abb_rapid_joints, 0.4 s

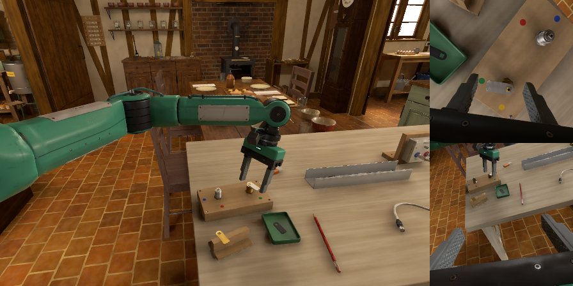R joints 59 29 -29 107 -86 80 -17, 581 -60 300, 12 87 -48, 99 -16 -3, 110. L joints 83 59 -83 75 96 -103 48, 600 484 73, -27 -11 -96, -51 86 5, 64. Torso joints 601. Camera 379 -43 473, 18 88 -44, 98 -21 -1
T_ROB_R: MoveAbsJ [59.1,29.3,-28.9,107.0,-85.9,79.7,-17.3], vmax, fine, tool0;
T_ROB_R: g_MoveTo 110.0;
T_ROB_L: MoveAbsJ [82.8,59.4,-82.6,75.0,96.4,-103.2,47.5], vmax, fine, tool0;
T_ROB_L: g_MoveTo 64.4;
Set_torso [601.5];

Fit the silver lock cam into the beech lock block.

T_ROB_R: MoveAbsJ [59.2,29.3,-28.9,107.0,-85.9,79.7,-17.3], vmax, fine, tool0;
T_ROB_L: MoveAbsJ [89.0,58.3,-83.6,72.8,98.1,-108.4,47.4], vmax, fine, tool0;
T_ROB_L: g_MoveTo 70.4;
